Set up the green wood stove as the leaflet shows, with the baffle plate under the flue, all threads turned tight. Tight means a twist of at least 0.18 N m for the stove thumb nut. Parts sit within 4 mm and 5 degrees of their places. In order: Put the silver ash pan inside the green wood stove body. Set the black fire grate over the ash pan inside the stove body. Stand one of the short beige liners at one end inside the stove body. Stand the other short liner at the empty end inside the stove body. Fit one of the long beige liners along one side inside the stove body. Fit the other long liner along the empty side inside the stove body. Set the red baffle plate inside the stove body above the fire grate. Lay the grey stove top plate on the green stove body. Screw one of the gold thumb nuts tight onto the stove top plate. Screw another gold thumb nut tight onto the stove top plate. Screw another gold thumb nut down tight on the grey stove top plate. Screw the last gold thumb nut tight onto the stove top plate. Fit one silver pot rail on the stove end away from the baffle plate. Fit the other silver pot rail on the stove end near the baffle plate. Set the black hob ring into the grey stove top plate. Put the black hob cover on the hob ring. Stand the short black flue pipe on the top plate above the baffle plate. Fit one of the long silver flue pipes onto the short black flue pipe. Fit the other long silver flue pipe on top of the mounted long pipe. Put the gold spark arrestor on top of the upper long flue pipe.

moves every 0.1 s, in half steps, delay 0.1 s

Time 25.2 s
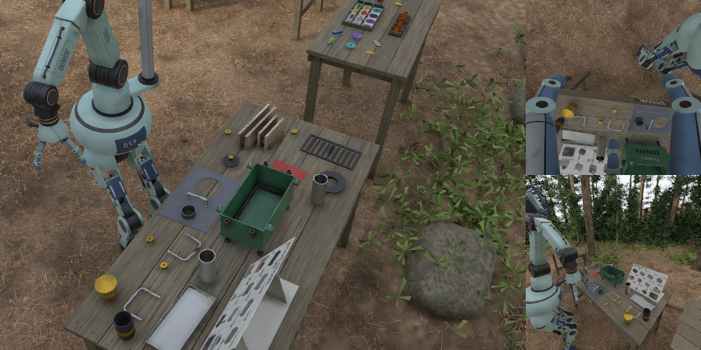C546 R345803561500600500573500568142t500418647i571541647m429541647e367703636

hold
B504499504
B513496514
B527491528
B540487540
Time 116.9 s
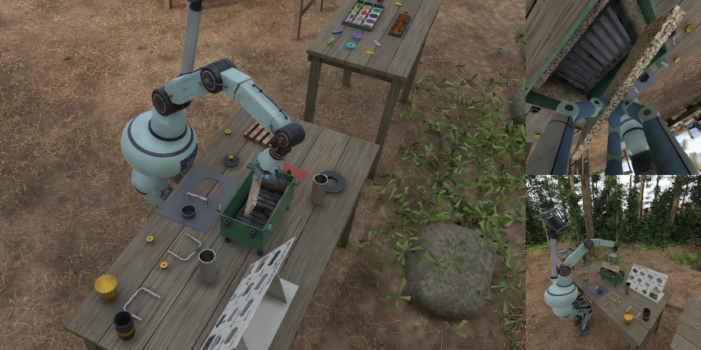C546 R512828567464592515408462512005t500484646i503505645m493506642e475759620

Rt499531478
R500506500t499531479
R498516500501500496500t499531479i479474477
R496526499499500494500t499531479
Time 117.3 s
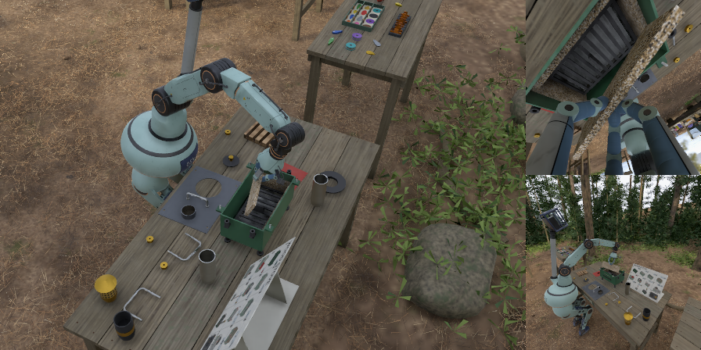C546 R512829567464592515408462512005t500484646i503505645m493506642e475759620

R496532499499500492500t499531479
R498542502499500492500t499531479
R498550502t498531479
R498548502498504498500t498531479i479474477
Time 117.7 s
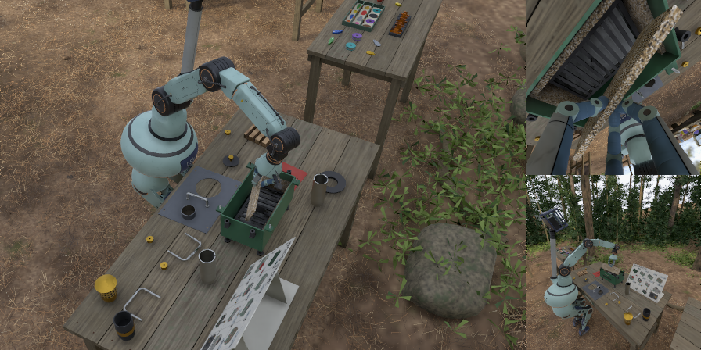C546 R511836567469594515406468512005t500484646i504505645m494506642e474757621

R495544503498508500500t498531479i480474477
R487534506496514501500t500529482i470480469
R478522510493522505500
R469514515491528505500
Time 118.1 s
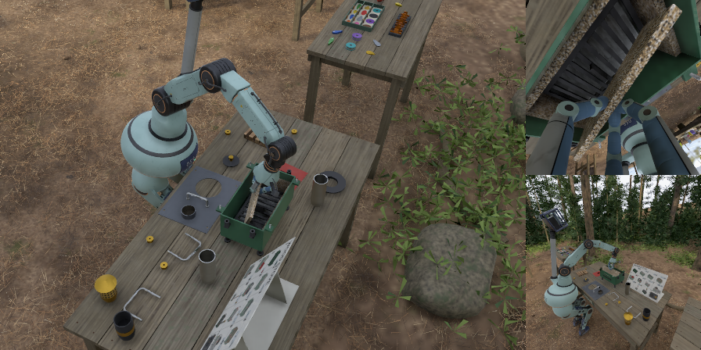C546 R509846568470594515408468520005t500484646i503506645m493506642e473758620

R466516519491530505500
R469520517493522503500
R476530512496510501500
R484532507
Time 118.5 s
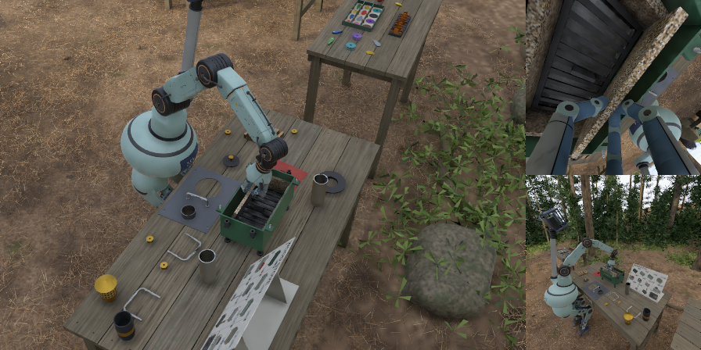C546 R503850571470594515413467537005t500484646i503506645m493506642e471754622

R493530505
R500524502
R500516500
R500508500
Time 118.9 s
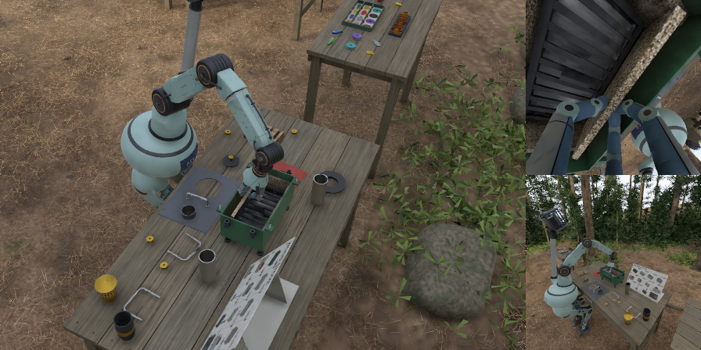C546 R501857572470594514414467538005t500484646i503506645m493506642e471755622

hold
hold
hold
R500500500t500516492i483488487m514491490
Rt500501500i499500500m501500500
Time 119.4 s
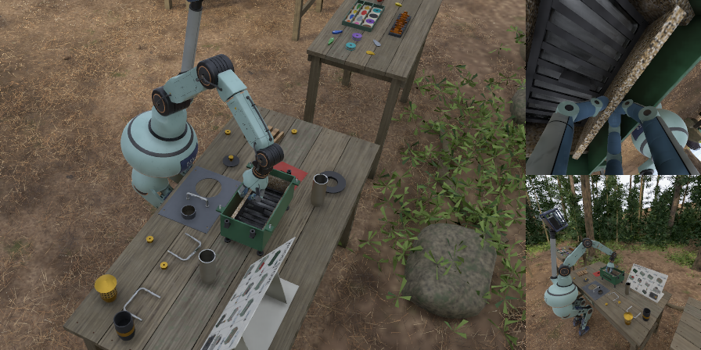C546 R501858572470594514414467538005t500484646i503506645m493506642e472755621

Rt500498500i502501500m498501500
Rt500496500i503502500m497502500
Rt500494500i510504500m495501501
Rt500494500i513504500m493502502
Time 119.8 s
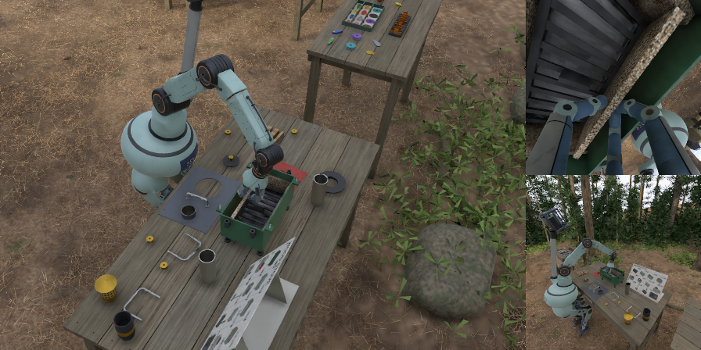C546 R501858572470594514414467538014t500480646i507509646m490509643e471755621

Rt500499500i515503500m491502503
Ri513501500m491501503
R504496499i510499501m491499503
R506488499i505499501m493499502
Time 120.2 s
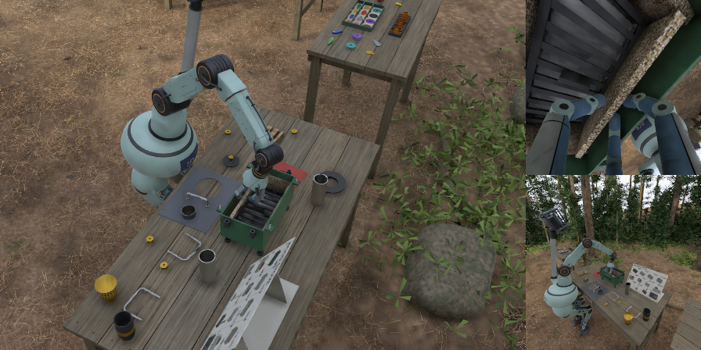C546 R501858572470594514414467538029t500478646i521513646m482512646e471755621

R507480497i501498501
R509478495
R513474494i497498500m500498500
R518468491i496499500m503499499
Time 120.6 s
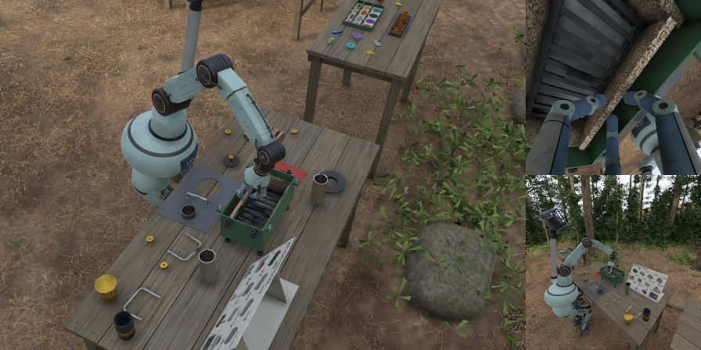C546 R503853572470594514414467538033t500479646i523511647m477512648e471755622

R518468491i496499500m504499499
R514476492i497500500m504500499
R509486495
hold
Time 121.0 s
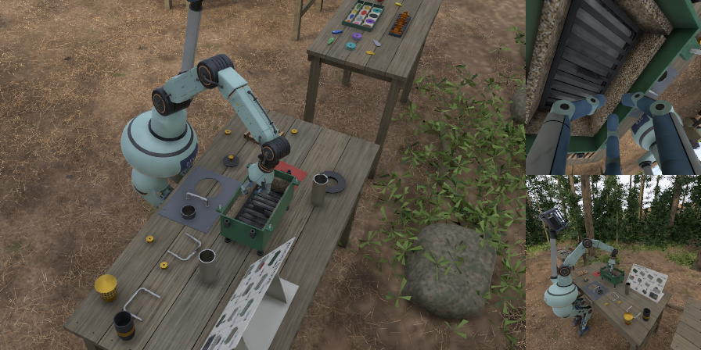C546 R506847570470594514414467538028t500479646i519511647m480511647e472755622

hold
hold
hold
R500486500t500494500i504503500m496503500
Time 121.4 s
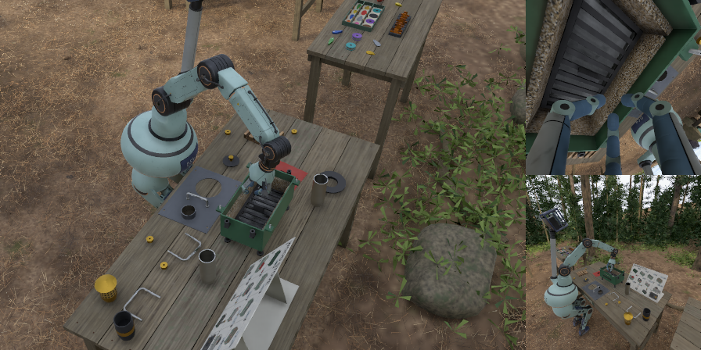C546 R506847570470594514414467538027t500479646i519511647m481511647e472756622

R501470504500498498500
R512444524503478492500
R526426549509456485500i502501500
R544446577509446481500
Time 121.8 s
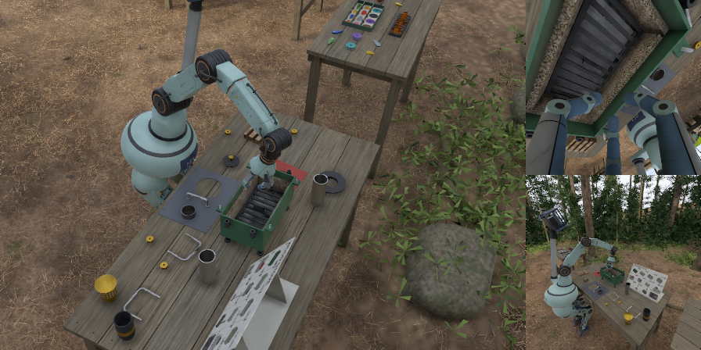C546 R509836575474596512407471523037t500473646i523514647m477513647e469750627

R554478597509444481500
R557506605507444483500
R558518608507444483500
R558526608505442483500
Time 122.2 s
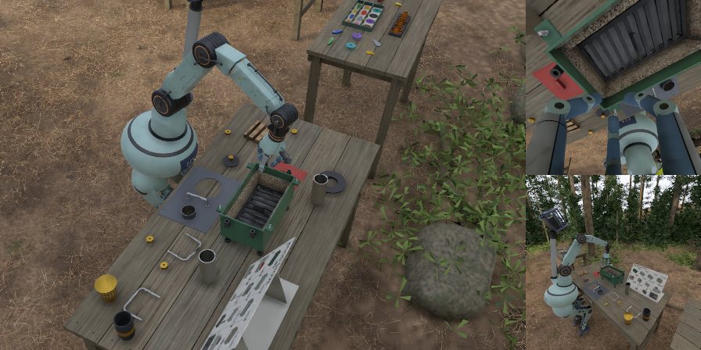C546 R520835594481598508403482485038t500473646i523514647m477514647e467744637

R557532603503442482500
R554538601503444482500
R552548596503444484500
R549564590500442486500
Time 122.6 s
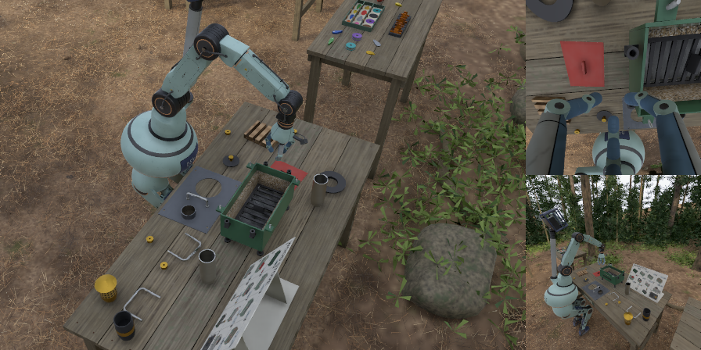C546 R532842617490599504417494445038t500473646i523514647m477514647e467741646

R543578579498444486500
R532594558498454487500
R523606543500466490500
R512590522499482494500
